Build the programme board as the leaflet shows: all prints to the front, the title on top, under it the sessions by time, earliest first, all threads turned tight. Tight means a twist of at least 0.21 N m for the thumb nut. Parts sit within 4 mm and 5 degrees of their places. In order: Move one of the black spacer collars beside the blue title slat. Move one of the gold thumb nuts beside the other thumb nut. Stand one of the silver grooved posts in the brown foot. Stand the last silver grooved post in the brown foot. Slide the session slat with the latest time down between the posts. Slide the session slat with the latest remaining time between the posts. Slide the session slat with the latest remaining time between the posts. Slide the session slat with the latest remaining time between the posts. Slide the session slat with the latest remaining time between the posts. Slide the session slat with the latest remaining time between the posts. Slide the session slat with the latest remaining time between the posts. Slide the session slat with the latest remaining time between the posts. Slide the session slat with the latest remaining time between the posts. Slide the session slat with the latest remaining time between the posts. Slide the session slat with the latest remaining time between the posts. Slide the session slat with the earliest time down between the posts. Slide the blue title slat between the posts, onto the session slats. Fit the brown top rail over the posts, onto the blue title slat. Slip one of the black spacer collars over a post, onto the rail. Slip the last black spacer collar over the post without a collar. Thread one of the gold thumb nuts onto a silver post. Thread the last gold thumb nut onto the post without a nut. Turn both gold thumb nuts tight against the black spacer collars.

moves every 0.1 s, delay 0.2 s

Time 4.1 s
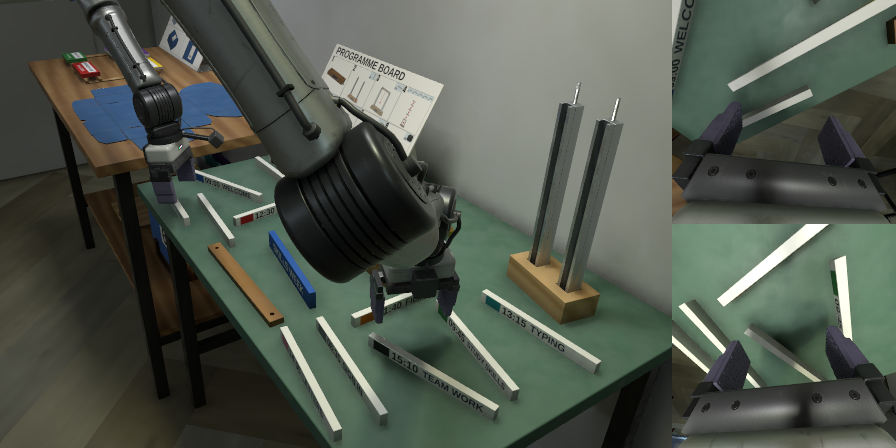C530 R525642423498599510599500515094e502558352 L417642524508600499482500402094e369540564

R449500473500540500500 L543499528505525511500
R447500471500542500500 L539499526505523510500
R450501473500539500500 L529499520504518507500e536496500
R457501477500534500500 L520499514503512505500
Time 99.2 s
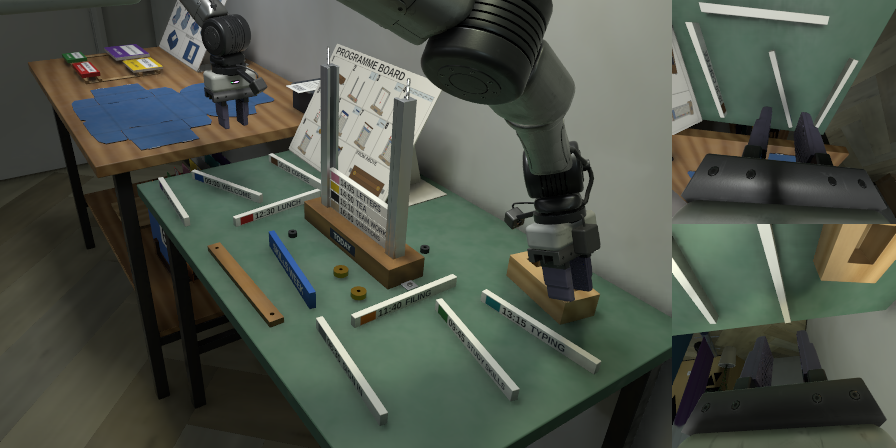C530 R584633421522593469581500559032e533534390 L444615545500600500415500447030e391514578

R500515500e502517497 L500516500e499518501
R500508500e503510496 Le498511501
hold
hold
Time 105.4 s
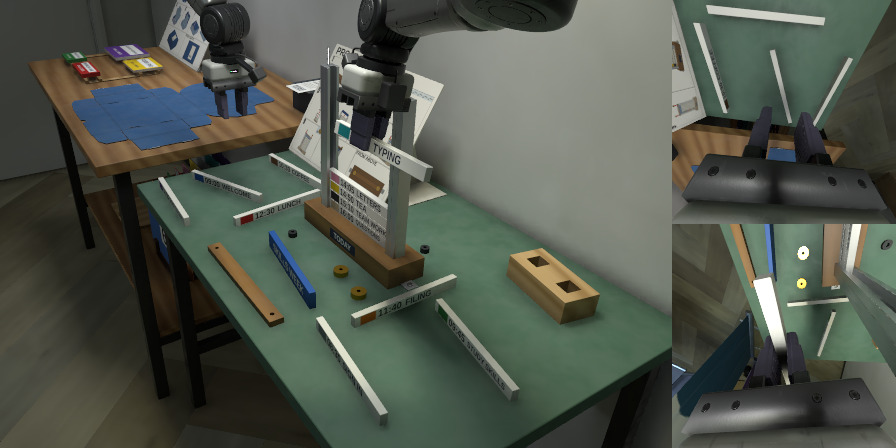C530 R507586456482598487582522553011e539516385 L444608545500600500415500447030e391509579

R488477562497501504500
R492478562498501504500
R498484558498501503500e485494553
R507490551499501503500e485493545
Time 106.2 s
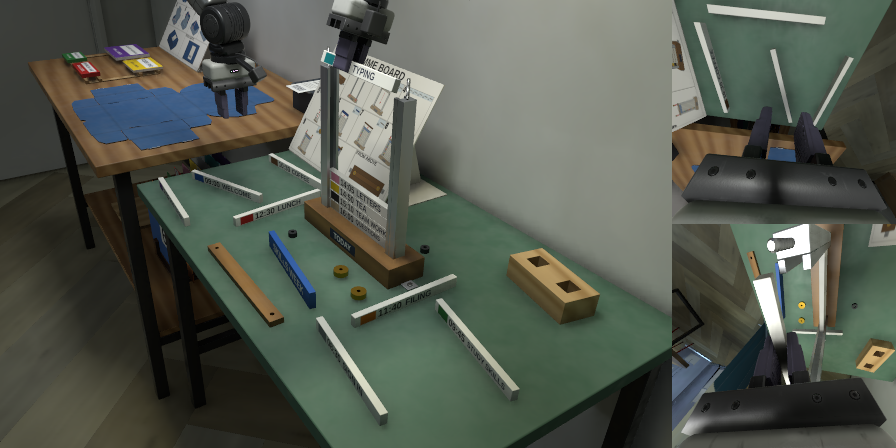C530 R503572500471594481580535548011e530513429 L444608545500600500415500447030e391509579

hold
hold
hold
R501502501
R502503503
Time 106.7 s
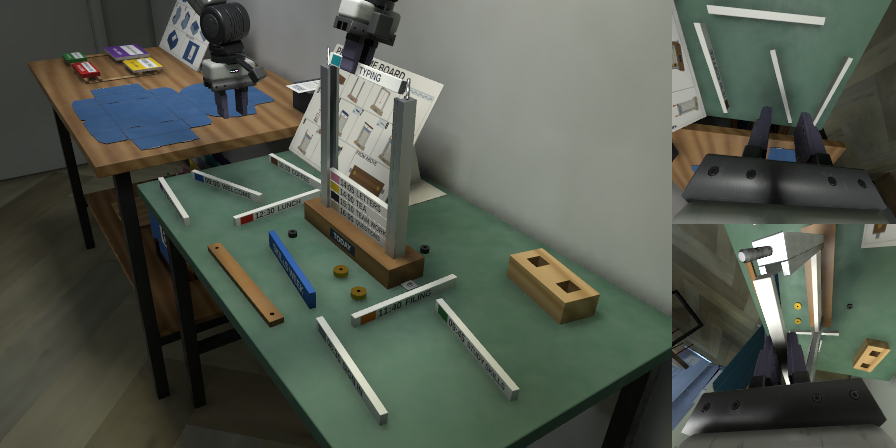C530 R505573501472594481581534548011e529514431 L444608545500600500415500447030e391509579

R502504505500499500500
R503504506
R502504504502499498500
R502503502504499494500
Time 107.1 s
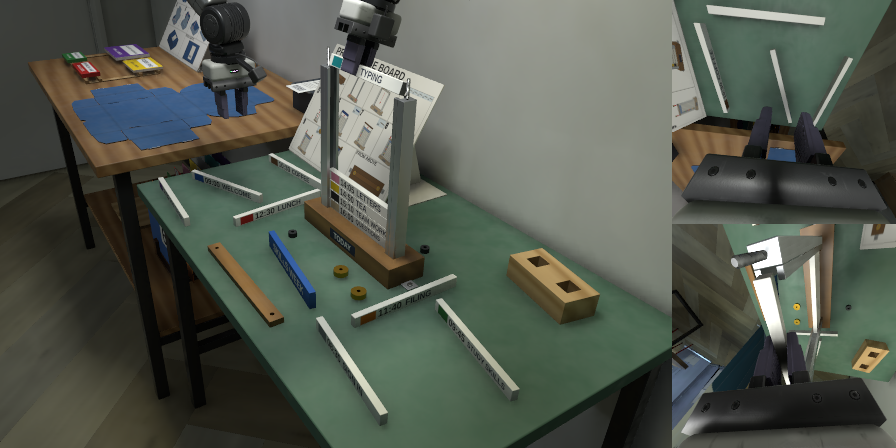C530 R505574502472594481581534548011e528514432 L444608545500600500415500447030e391509579

R501503499508499488500
R501503498511499484500
R499505497511500484500
R498506498509500486500
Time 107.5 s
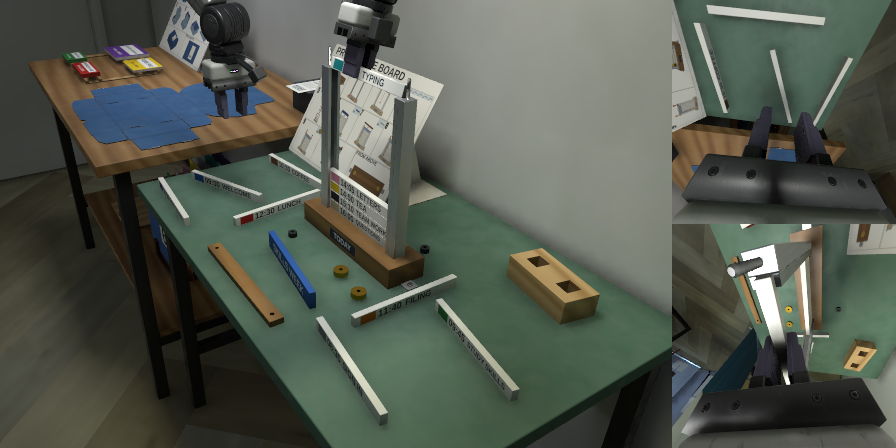C530 R506576504480597486582524551011e529514431 L444608545500600500415500447030e391509579

R499504499505500491500
R500501500502500497500
Re501496500
hold
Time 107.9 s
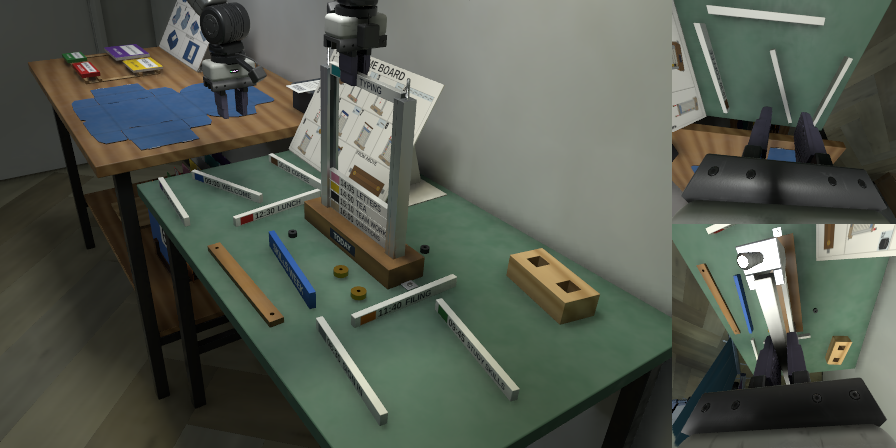C530 R506578503500600499585501553011e531513427 L444608545500600500415500447030e391509579

hold
R500511500
R500523500
R499537500
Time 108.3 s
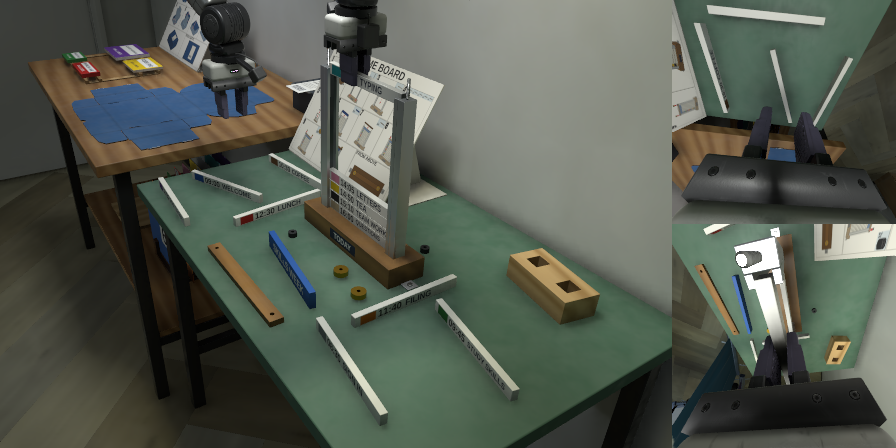C530 R506578503500600500585500553011e531512428 L444608545500600500415500447030e391509579

R499545501
R500550500
R500550500
R500550500e484525507
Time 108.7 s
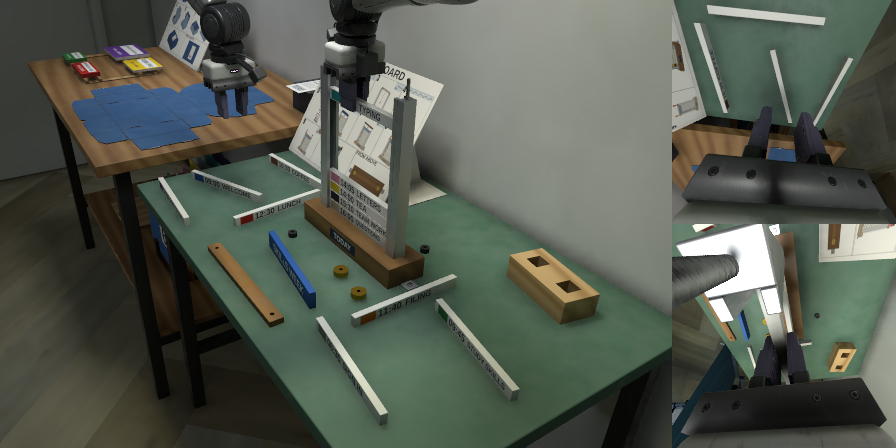C530 R506594503499600499585501553011e526523429 L444608545500600500415500447030e391509579

R500549500e483522508
R500545500
R500538500
R500527500500500499500
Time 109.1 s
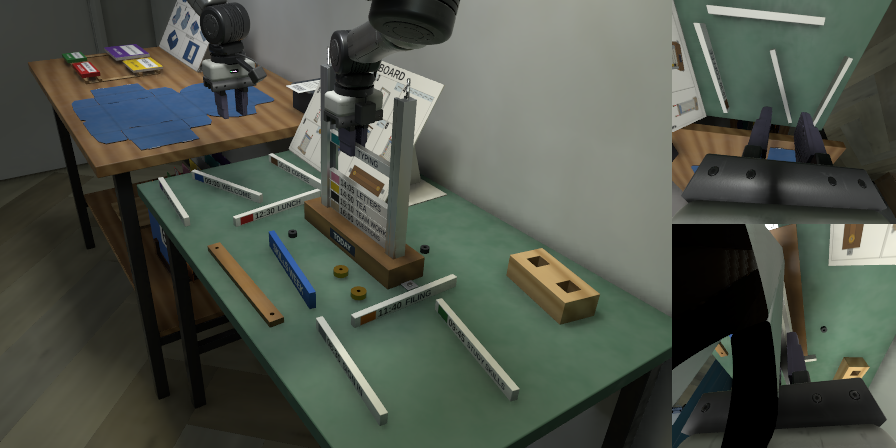C530 R506615503499600499585501553011e519533432 L444608545500600500415500447030e391509579

R500516500
R500507500
hold
hold
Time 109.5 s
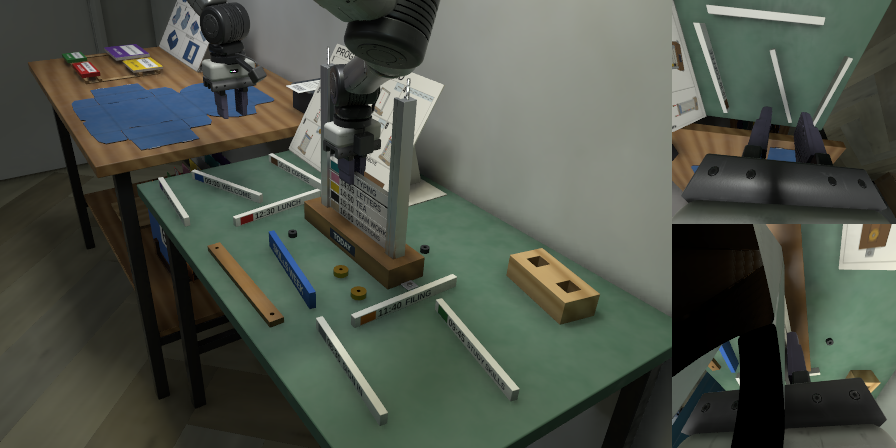C530 R506625503500600499585500553011e515538433 L444608545500600500415500447030e391509579

R500500500
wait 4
R500500500
hold
hold
R500500500500500500519 L500501500500499500500
L502504498501493501500
R500501500 L505509494502486502500
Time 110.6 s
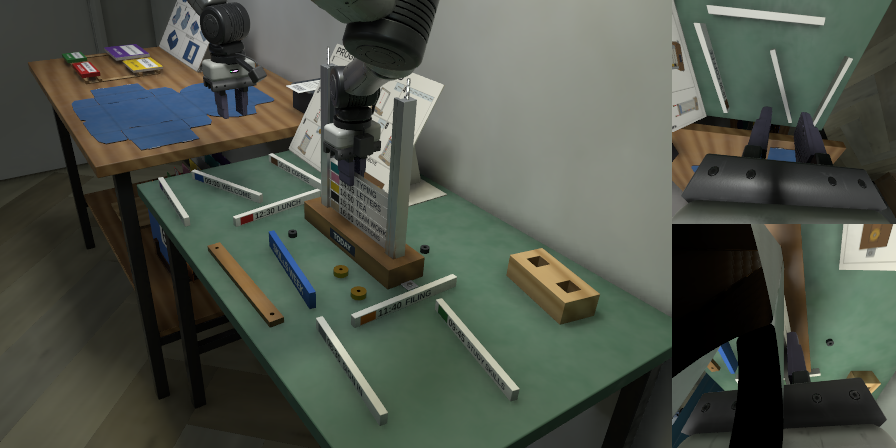C530 R506626503500600500585500553011e514538433 L444608545500600500415500447030e391509579

L508516490504476504500
R500501499 L511522486505468505500
L512526484506461507500
L513528482505457509500e531530483
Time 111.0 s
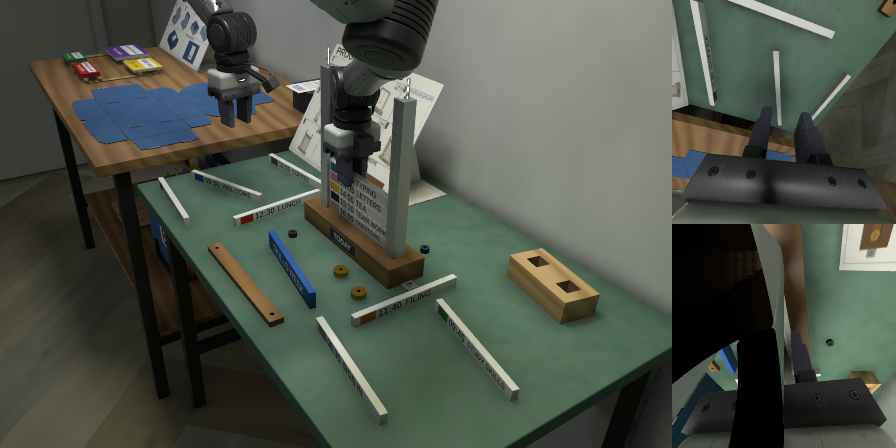C530 R505626503500600500585500553024e514538433 L446613542495600503432499427030e395513577

L514529480504454510500e531530480
R500498500 L514529480503454510500e526531478
R500489500 L513529479501456510500e520530478
R497478499 L513528480499458510500e516529478
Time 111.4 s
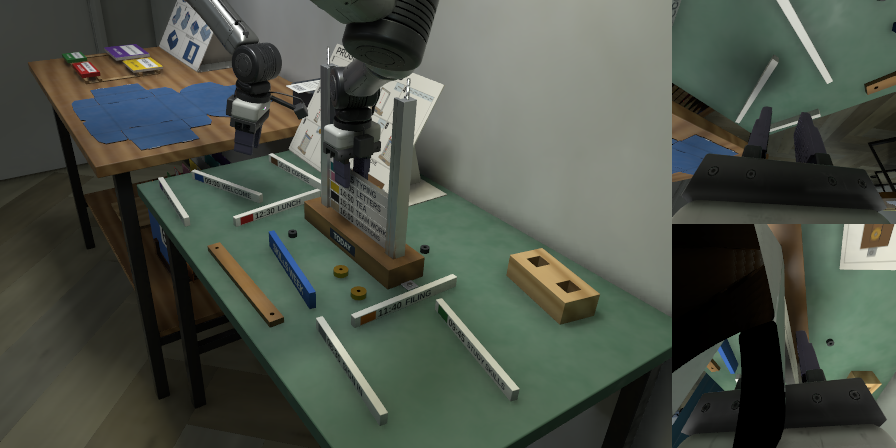C530 R506626503500600499585500553030e514538433 L452625535480598502489500401030e407526570

R486473492 L514524482497462508500e511525480
R473476482 L512520485497468506500e507520484
R464484468 L507514489498477504500
R466490457 L504509492498485503500
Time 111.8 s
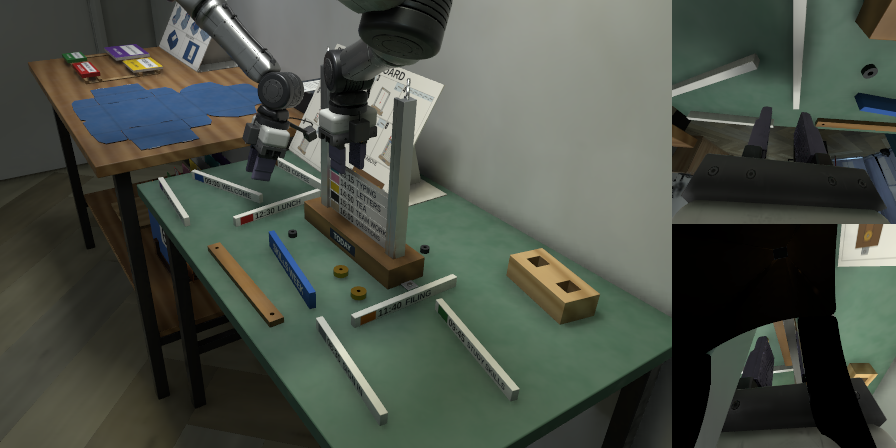C530 R502617500500600500585500553030e519534431 L458636527470594484546500411030e415538561

R487493448 L502504496499493501500
R510494443e522490452
R524494441e523485446
R527495442e519485444
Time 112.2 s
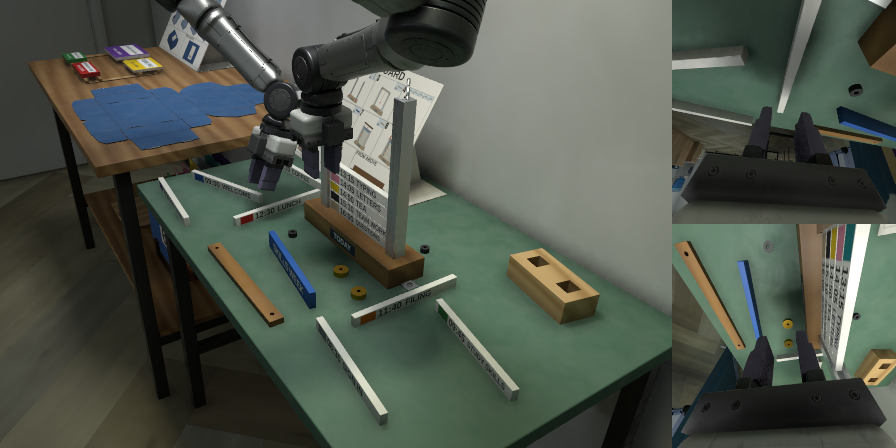C530 R493612482500600500585500553030e526533419 L459639524470593477562500422030e416543558

R526495442e515484443
R526495443e511482443 L500500500
R527495443e507481443
R527494443e503481442
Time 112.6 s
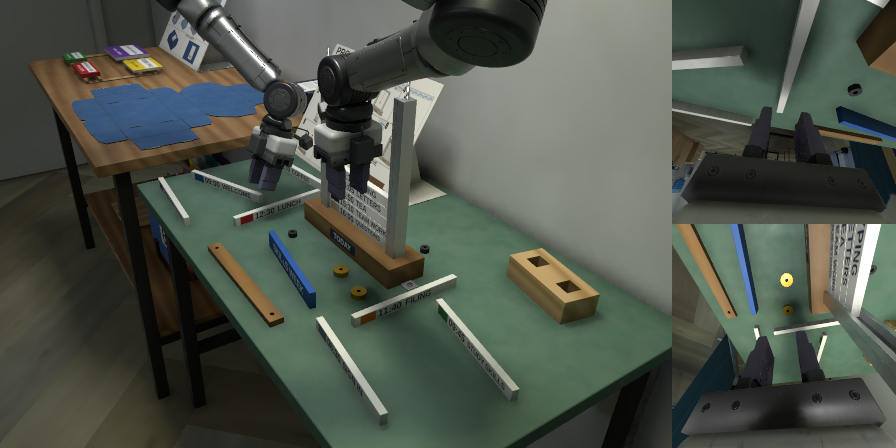C530 R504610457500600500585500553030e535526395 L459639524471593477562500421030e416542558

R527494443e499480443
R527495444e495479445
R526495447500500500500e492479449
R523495452e490481455
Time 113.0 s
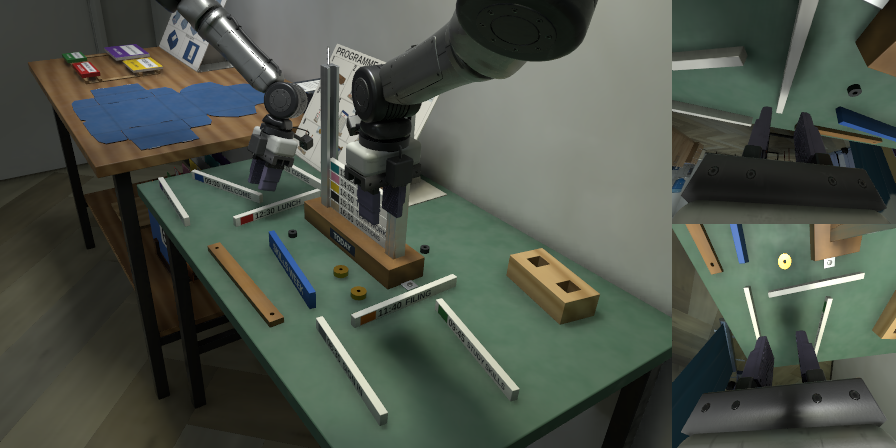C530 R518607430500600500585500553030e536516365 L459639524471593477562500421030e416542558

R517497463e491486467
R511497475
R506499488
R502500496
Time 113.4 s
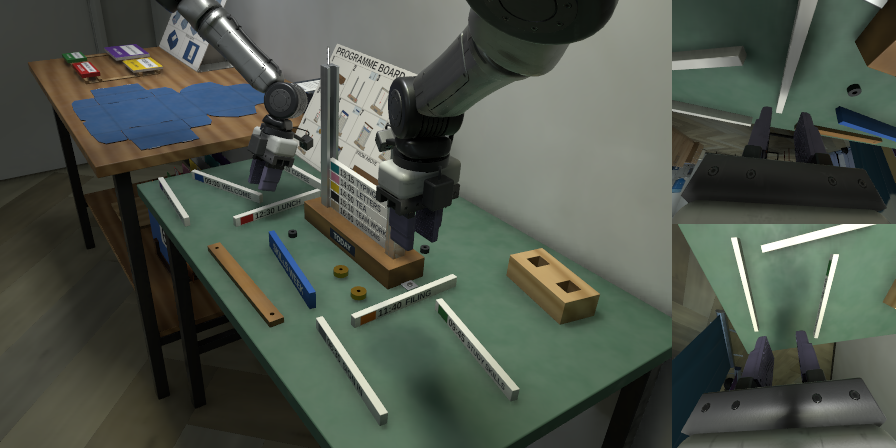C530 R525605415500600500585500553030e532509350 L459639524471593477562500421030e416543558

hold
hold
L507505506503500496500
L516511513507500490500
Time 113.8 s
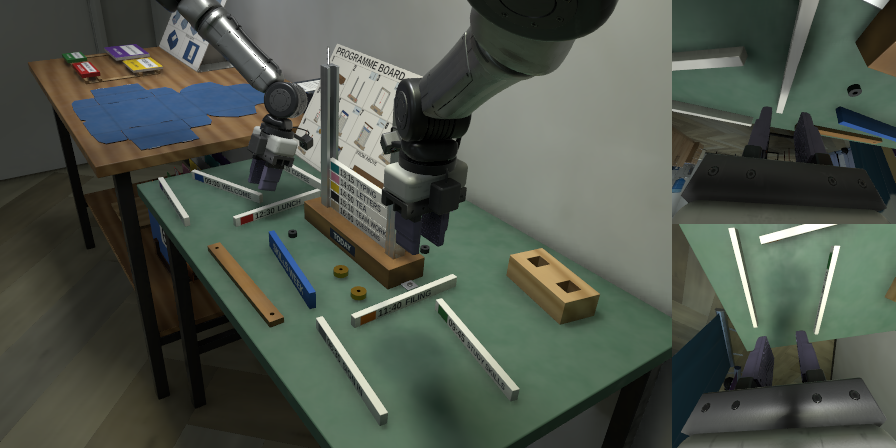C530 R526605414500600500585500553030e532509349 L459639524471593477562500421030e416542558

L527517521512500484500
L533522525515500480500
L528526521513500483500
L517527513508500489500
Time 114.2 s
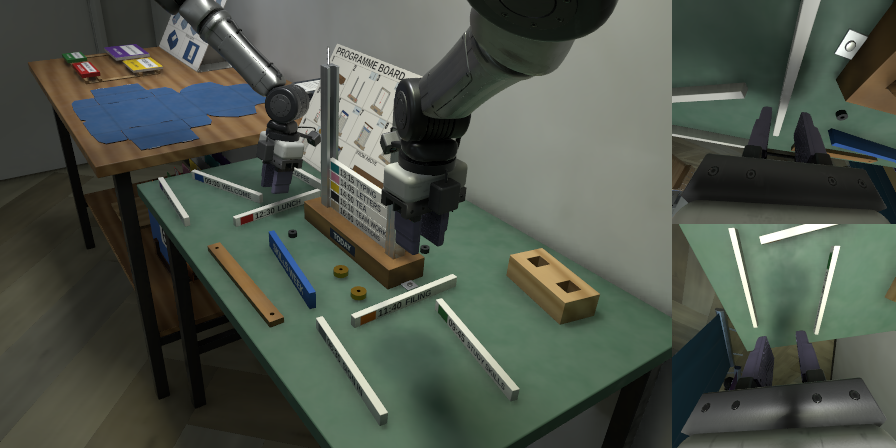C530 R526605414500600500585500553030e532509349 L469646532490599492562500421030e417544555

L508524506504500495500
L502519502e507509488
L500511501
hold
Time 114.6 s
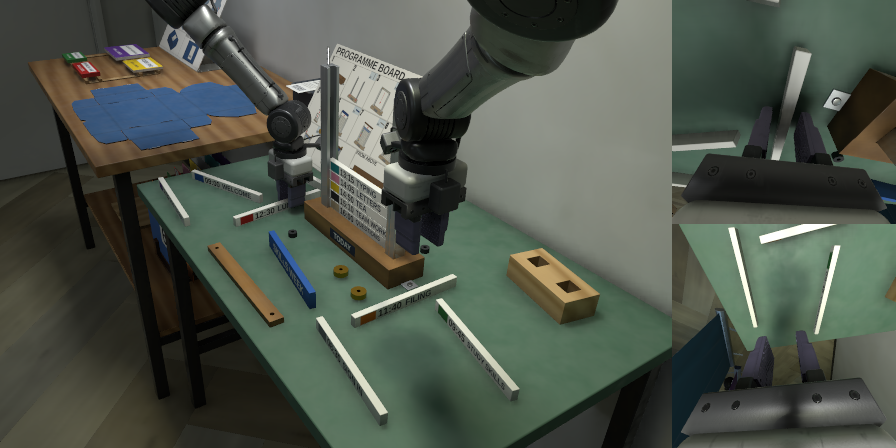C530 R526605413500600500585500553030e532509349 L474656535500600500562500421030e420550549

hold
hold
hold
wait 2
L500500500500500500470
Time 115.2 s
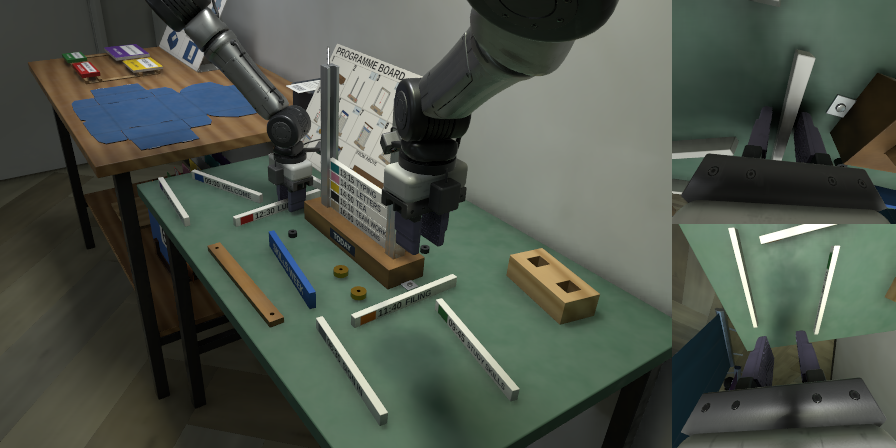C530 R526605414500600500585500553030e532509349 L474657536500600500562500421030e421550549

hold
hold
hold
hold
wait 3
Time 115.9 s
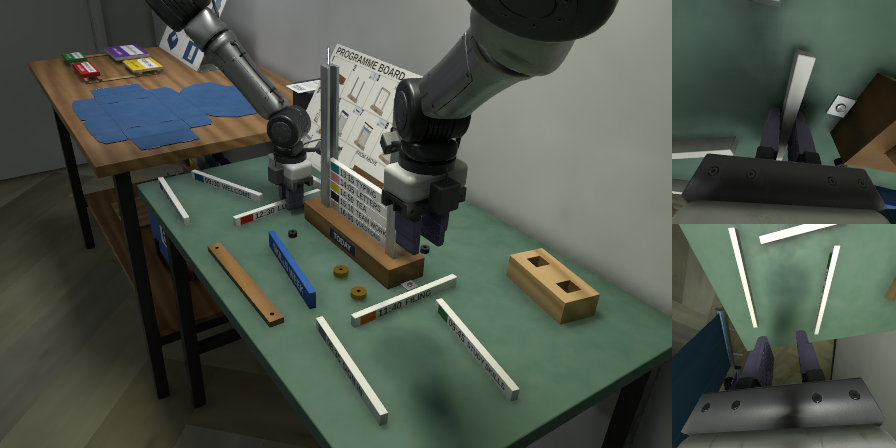C530 R526605414500600500585500553030e532509349 L474657536500600500562500421012e421550549

L500494500
L500483500
L499470497500502499500
L496459491499505499500
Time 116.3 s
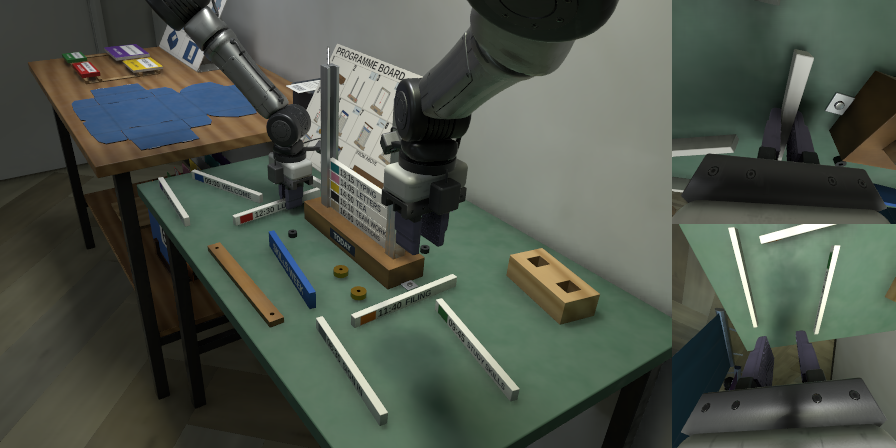C530 R526605413500600500585500553030e532509349 L474655535500600500562500421011e420550549

L491455480498510499500e489475525
L487454468497516499500e491476522
L485456459496520499500e493479517
L485456456495522499500e497481513
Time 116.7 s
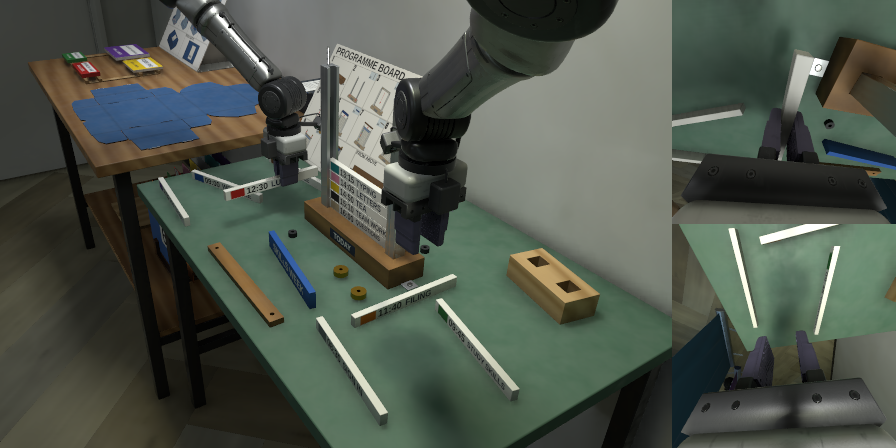C530 R526605414500600500585500553030e532509349 L471638530502600498553498415011e416541559

L490454457494524499500
L498452459494527500500
L509452462494529500500
L520452464493531501500
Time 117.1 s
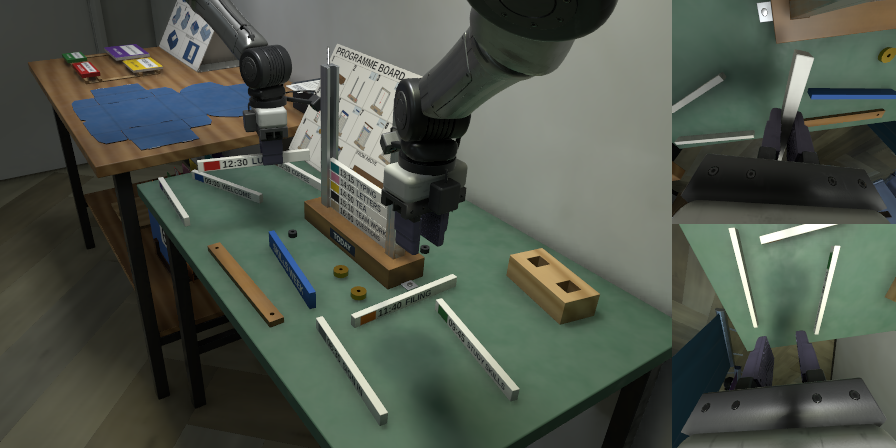C530 R526605414500600500585500553030e532509349 L467619512502600491523491403011e414533565

L529454469493532502500e542474492
L536456474493532502500
L541458477493532502500
L542458477494532503500
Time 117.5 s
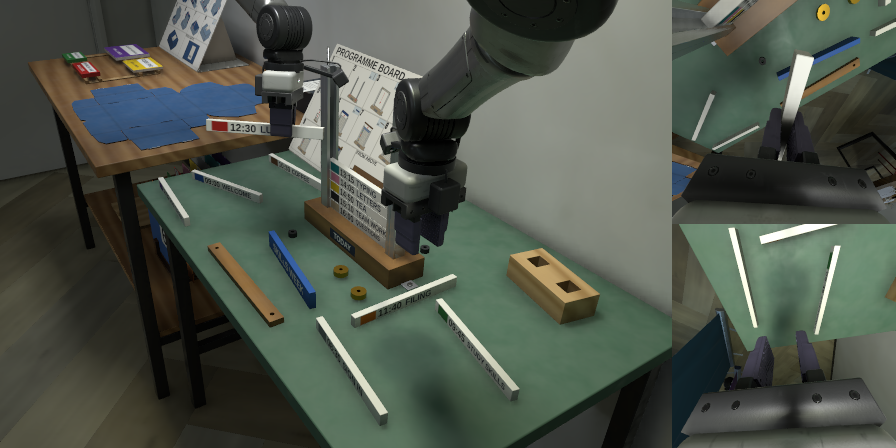C530 R526605414500600500585500553030e532509349 L476599498495598482478482404011e427523564

L542459478495531504500
L541459479495531504500
L541464484495528504500
L542474492497523504500
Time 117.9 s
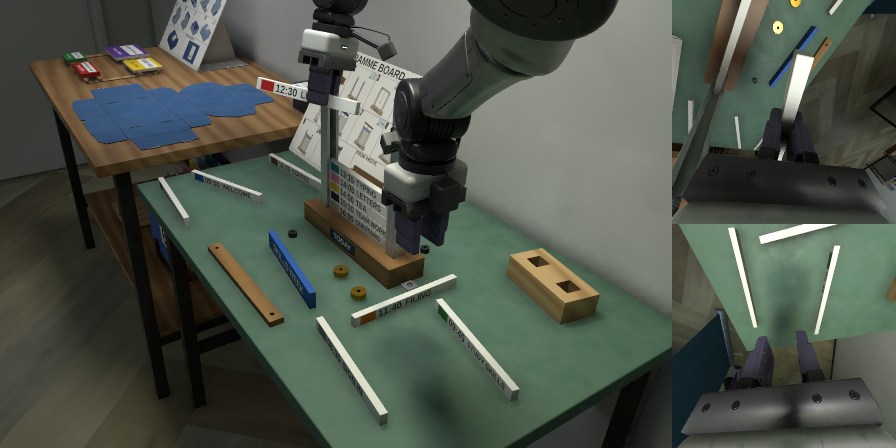C530 R526605414500600500585500553030e532509349 L494581489481596479440472426011e445514556

L537486500498516503500
L528497505499508501500
L516503507
L506504505
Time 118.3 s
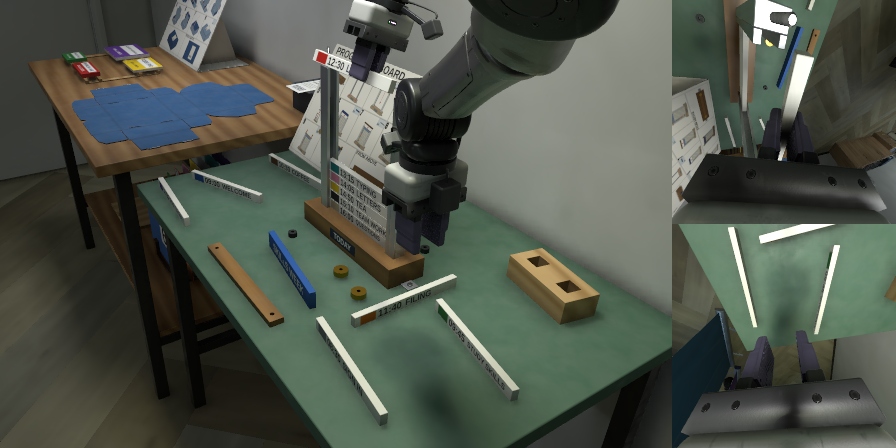C530 R526605413500600500585500553030e532509349 L510572487470594482422465448011e459509543

hold
hold
hold
L502502500
L504504500501501500500
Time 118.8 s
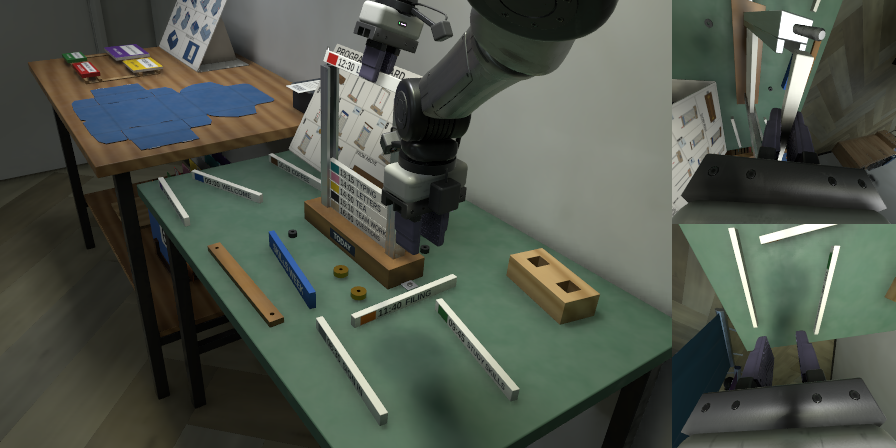C530 R526605414500600500585500553030e532509349 L513573488470594482422465448011e460509541

L505505499
L506504499
L505503500501501497500e502497498
L503503501503501493500e500493503
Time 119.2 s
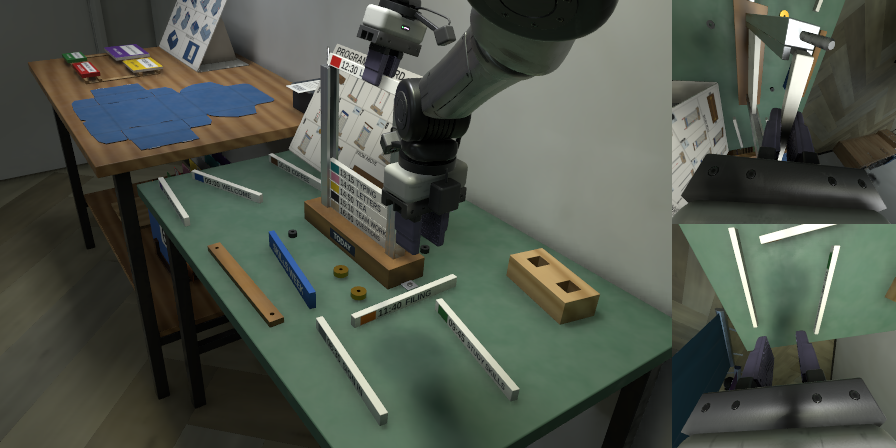C530 R526605414500600500585500553030e532509349 L514574488470594483421466449011e461510539

L500503502507501487500
L498504501510501483500
L497504500510500483500
L498505500508500485500
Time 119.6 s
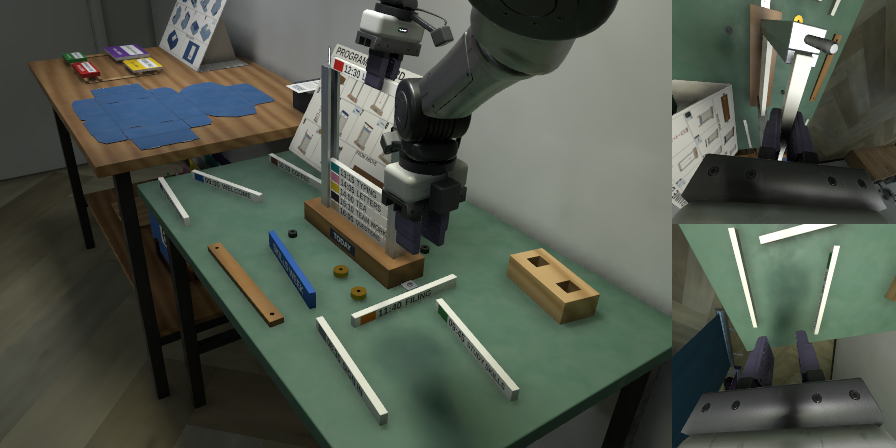C530 R526605414500600500585500553030e532509349 L515576489483598490417480448011e461508540

L499504500505500491500
L499502499
L500500500
hold
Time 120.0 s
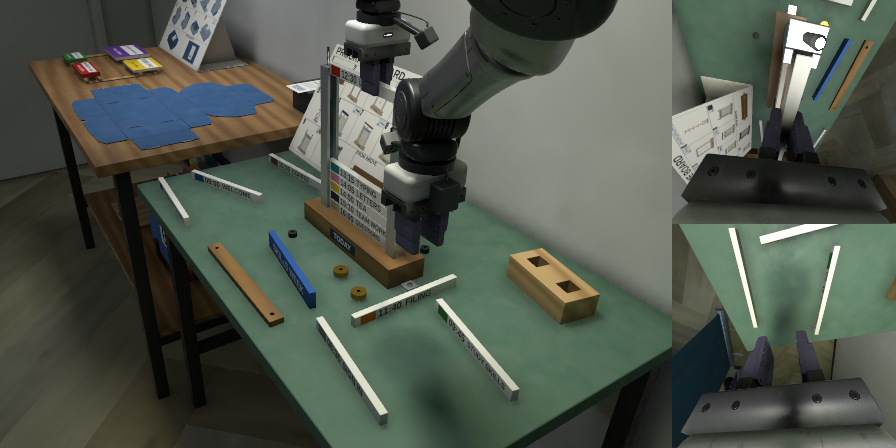C530 R526605414500600500585500553030e532509349 L514578489500600501415501447011e460505543

L500502500
L500512500
L500526500
L499541500
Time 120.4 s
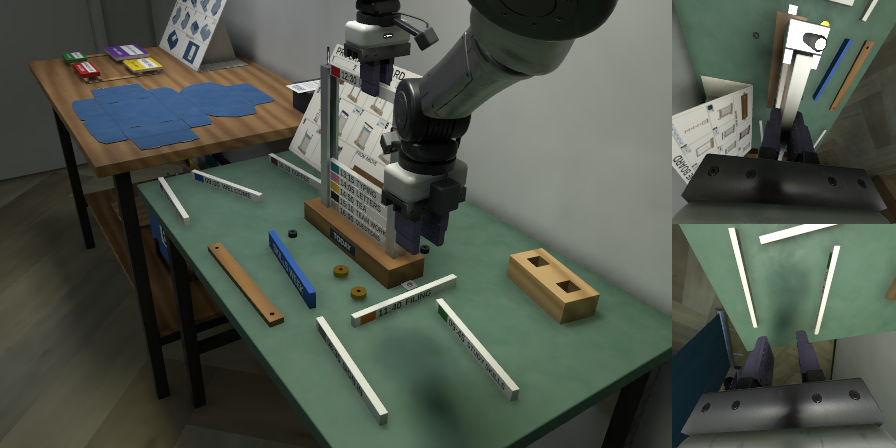C530 R526605414500600500585500553030e532509349 L514579489500600501415500447011e460507543

L500550500e500528487
L500555500e500530484
L500555500500500500500e499532482
L500551500e497531482
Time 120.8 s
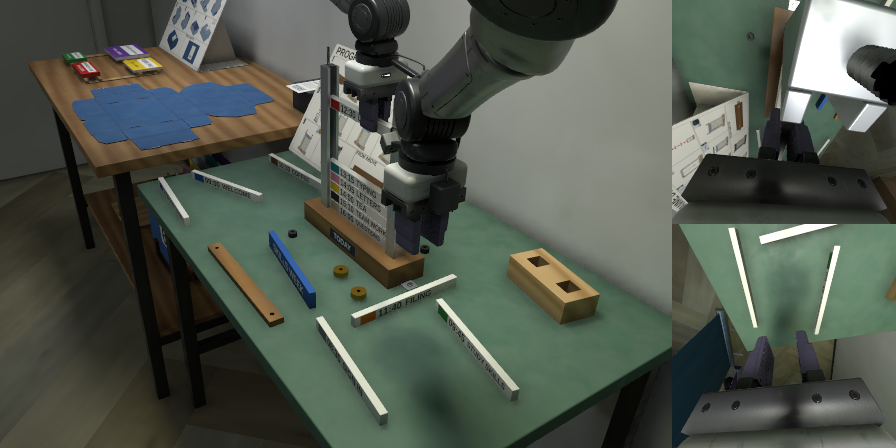C530 R526605414500600500585500553030e532509349 L514596489500600501415500447011e460515540

L500545500e497527482
L500533500e498519486
L500520500
L500508500
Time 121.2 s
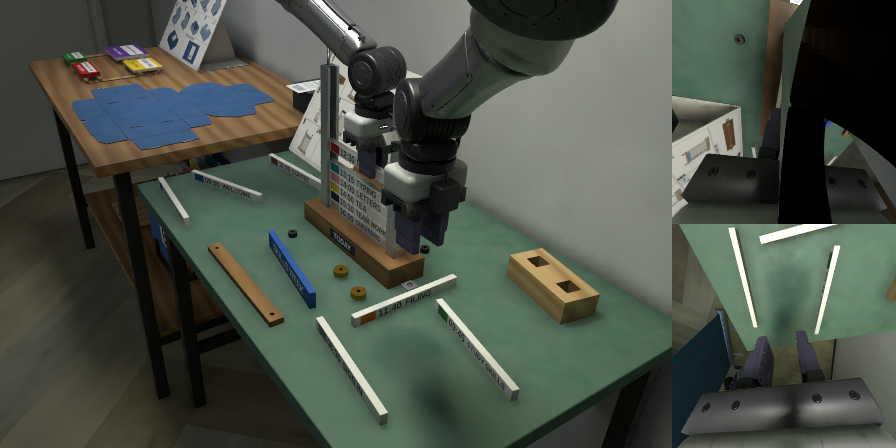C530 R526605414500600500585500553030e532509349 L514617489499600500415500447011e459528532

hold
hold
hold
R501504505499494500500 L500501501500500500521
R503510511498487498500
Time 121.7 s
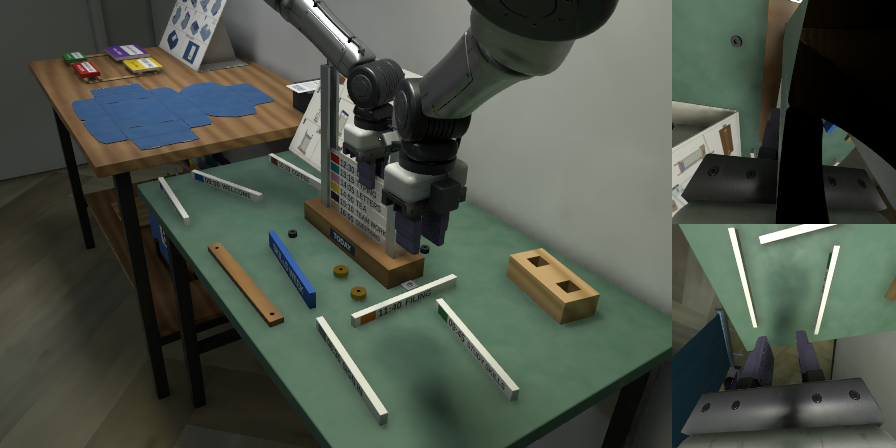C530 R526605414500600500585500553030e532509349 L514620489500600500415500447011e459531530

R506517520496478496500
R507523526494469495500
R510528532494462493500e512514553
R511531535495459491500e508516554
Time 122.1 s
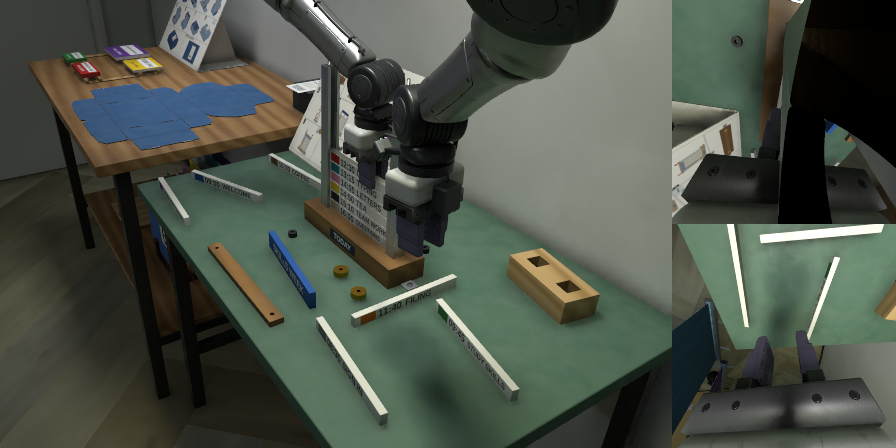C530 R527609418503600497574500567030e534512356 L514620489500600500415500447013e458531530

R512531538497457490500e500524545
R511532538498457490500e496525540 L500497499
R511531538499458490500e492526533 L499488499
R511530538501459489500e490525528 L498477499
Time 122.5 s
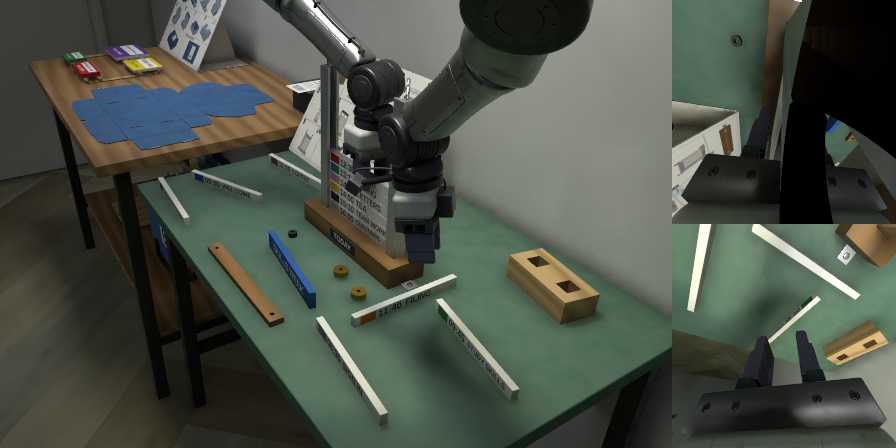C530 R532622433518598496524500597030e537519378 L514620489500600500415500447032e458531530

R509526533502464491500e490522521 L485473492
R506521527503471493500e490520513 L468477482
R504515518503479495500e492515507 L451488480500500501500
R503510512502486497500e495508505 L443497487501501502500
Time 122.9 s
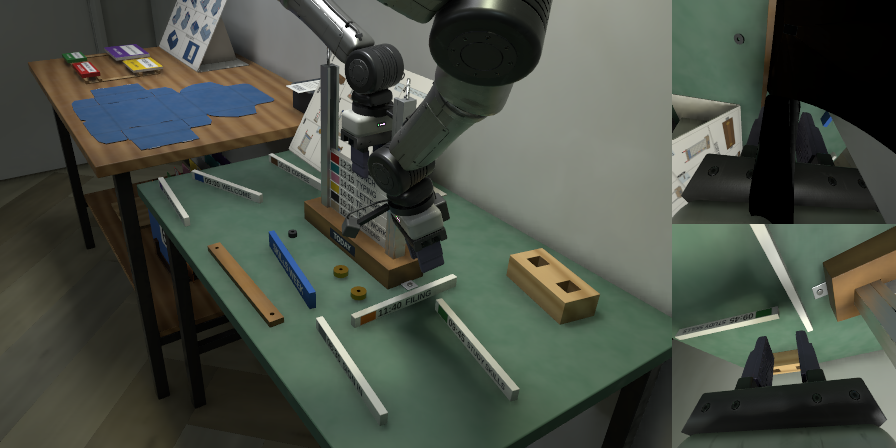C530 R536636450531594512461501592030e532531392 L510611486500600500415500447032e458525536

Re499503504 L441508507503501503500
R501501502501498499500 L445514526505501503500
L447518537505501504500
L447518538505501504500
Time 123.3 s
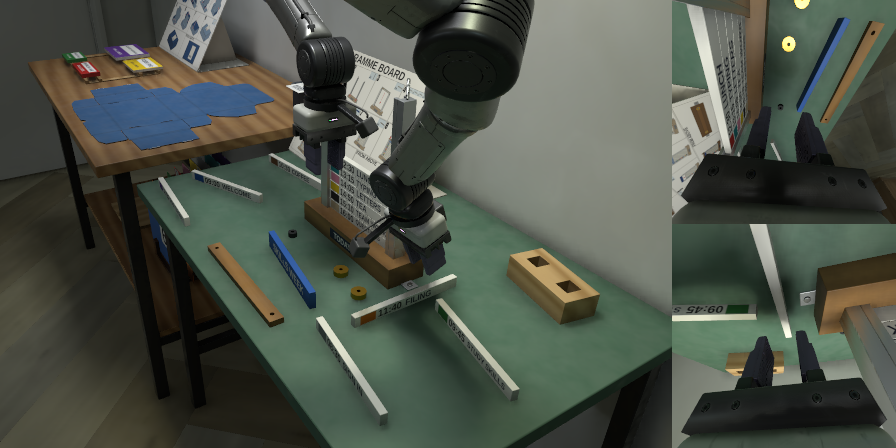C530 R537639454531593519446501584030e531533393 L490610483498600503415500448032e453525543

L448518539505501504500e470501526
L449518539505501503500e468503524
L450518539505501503500e458510524
L449518538505500504500e453512523
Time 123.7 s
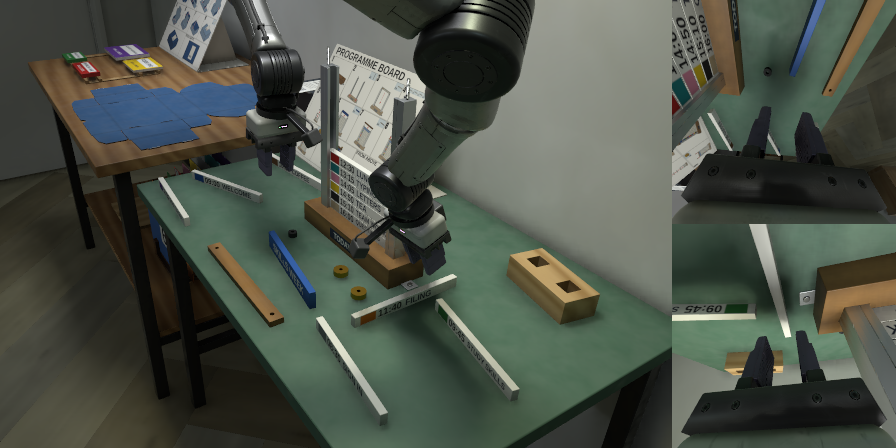C530 R537639454532593520446500584030e531534393 L468618498494599510414500449032e440526554

L448517538506501504500e448513520
L450517538506501503500e449509518
L449518538505501503500e447507515
L449518539505501503500e449504513
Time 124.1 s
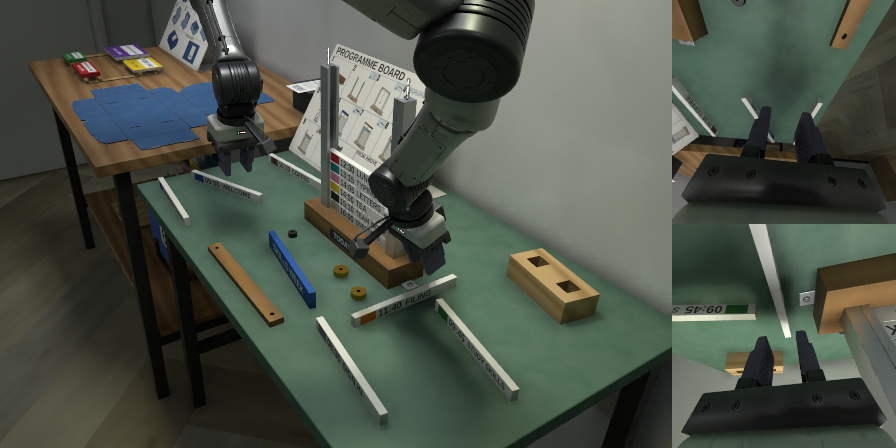C530 R537639454532593520446500584030e531534393 L446625515489598517413499450032e420530564

L449517539506501503500e449503509
L450517539506501502500
L452516536505501502500
L457515533505501502500e463499503
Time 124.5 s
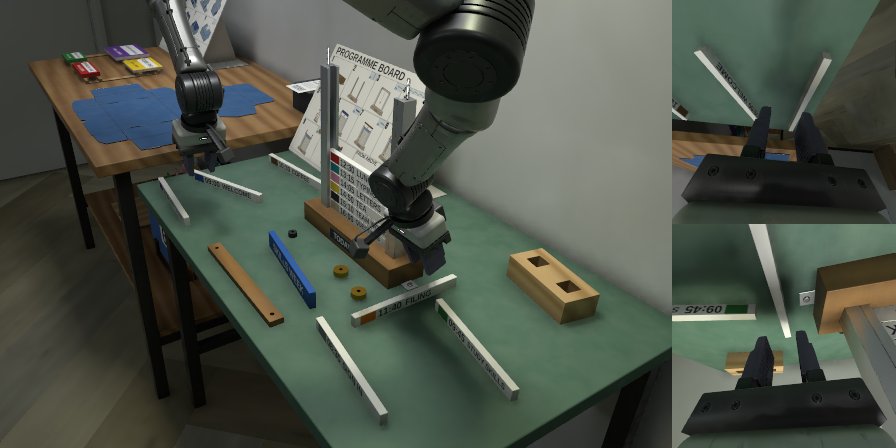C530 R537639454532593520446500584030e531533393 L422633533484595526413499451032e394532569

L467511526504500502500e470500501
L477507517503500502500e482499500
L491503508
L497502502
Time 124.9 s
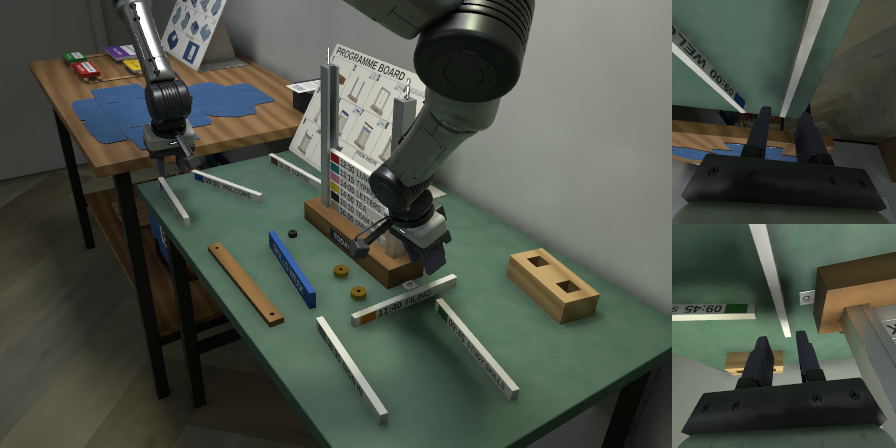C530 R537639454532593520446500584030e531534393 L405639545482593532412499452032e382532570

hold
hold
hold
hold
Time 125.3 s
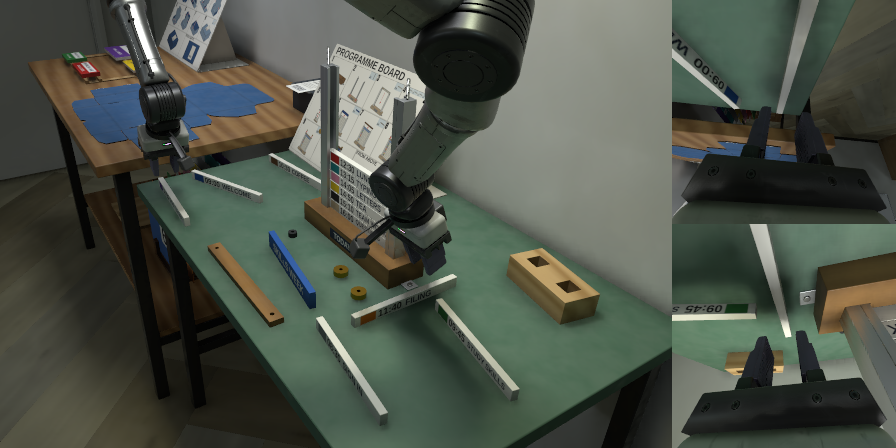C530 R537639454532593520446500584030e531534393 L403640546481593533412499452032e382532570

hold
R492505495497500505500
R483510490494500511500e499503501
R472517483489501517500e496507501
R465522478487501521500e493513500
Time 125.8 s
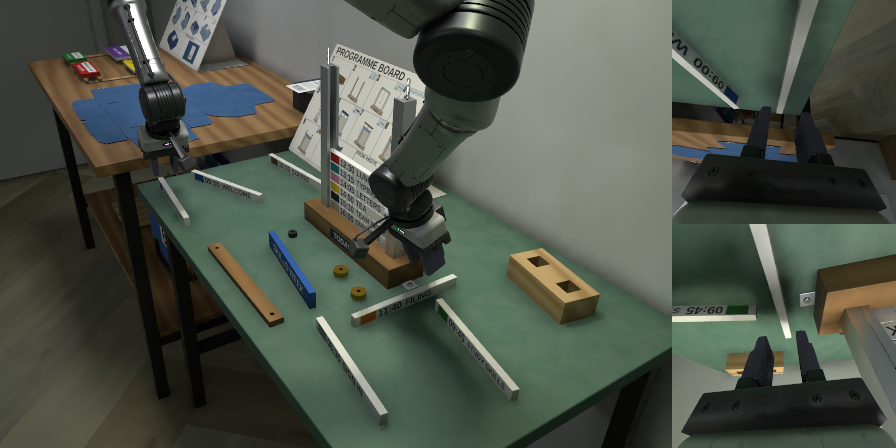C530 R536640453529594519446500584030e531533394 L403640546481593533412499452032e382532570

R469526482489500518500e489517503
R480527489493500512500e488518508
R490524495497500506500e489515511
R497519498499500502500
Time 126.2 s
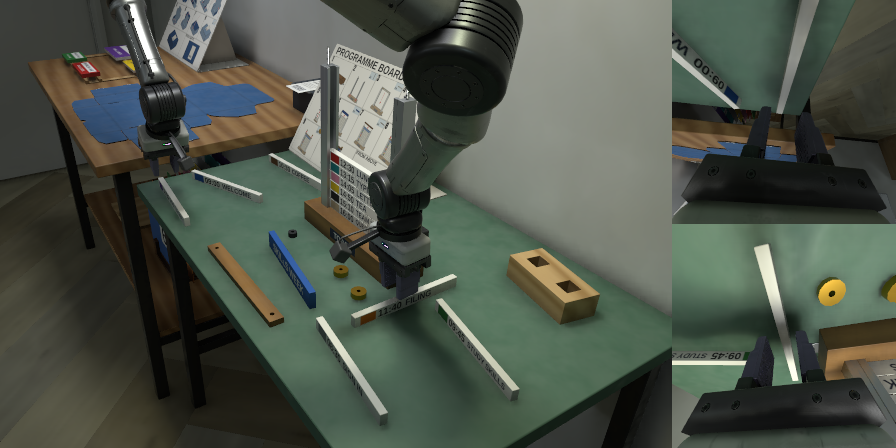C530 R524649446505600503446500584030e528538394 L403640546481593533412499452032e382532570

R500510499
hold
hold
hold
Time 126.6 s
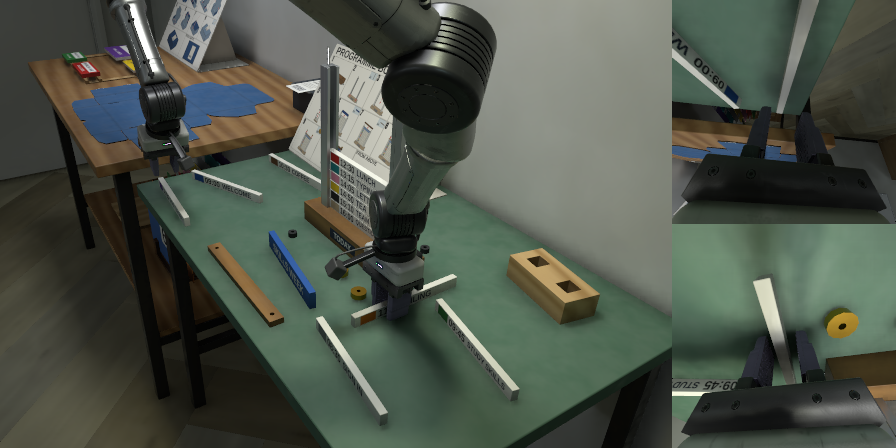C530 R521657444499600500446500584030e524544397 L403640546481593533412499452032e382532570

hold
hold
hold
R501500500500500500470
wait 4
